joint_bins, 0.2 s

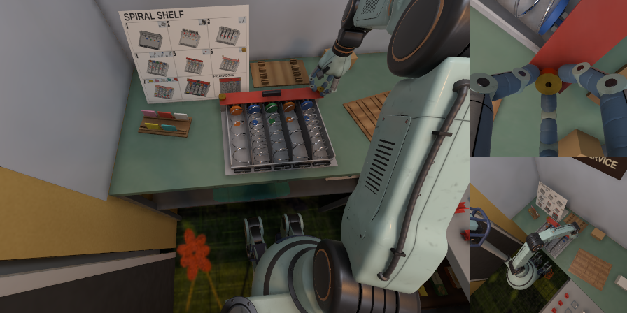R joints 17 31 79 3 61 -27, 531 -160 86, -1 0 -100, 99 16 -1, 23, tips 0 -19 147, 17 10 147, -17 10 147. Torso joints 174. Base. Camera 40 204 602, 42 -4 -90, -9 -100 0

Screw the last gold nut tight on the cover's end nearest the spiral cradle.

128 128 128 128 128 211 15 128 128 128 128 128 128 128 128 128 128 128 128 128
